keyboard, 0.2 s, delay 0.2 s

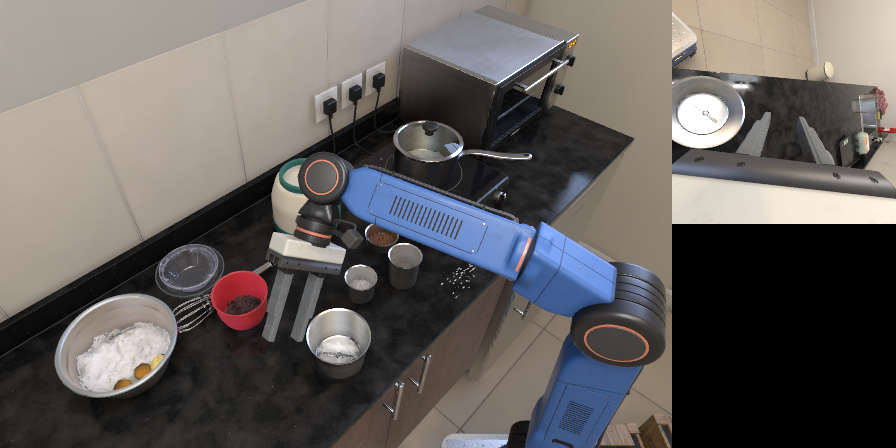R -91 727 459, -28 73 -63, -73 -59 -35, 50. Camera 907, 0 71 70, 100 0 0

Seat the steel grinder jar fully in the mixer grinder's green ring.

> d31 f5 w22 i12 q8 j5
